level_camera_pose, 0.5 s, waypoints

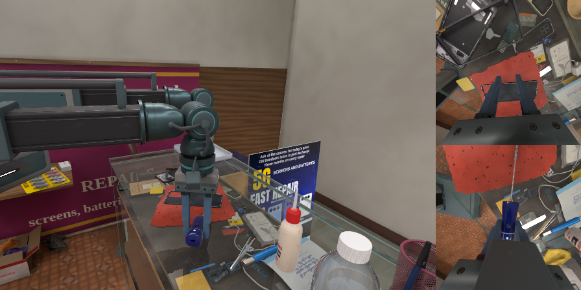R -34 338 441, 0 100 -4, 100 0 -10, 30. L -49 337 697, -1 99 -11, 100 0 -9, 31. Camera 378, 1 31 95, 100 -3 0
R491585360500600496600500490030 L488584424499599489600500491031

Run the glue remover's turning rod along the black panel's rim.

R492585360499600496599500490023
